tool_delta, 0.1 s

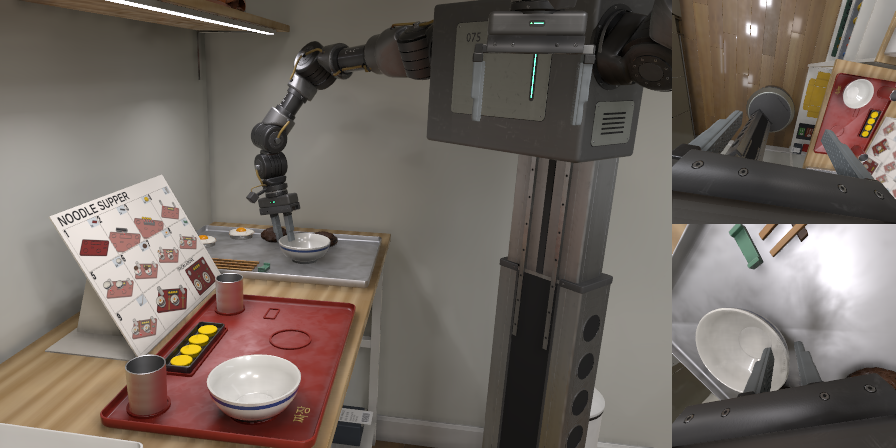R -134 465 1542, 20 97 -13, -83 24 51, 30. L 242 50 732, 0 100 0, -97 0 24, 110. Base. Camera 1324, 1 26 96, 100 -2 0

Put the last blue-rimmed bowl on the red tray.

R499501505500500500500 L500499500 B500500500
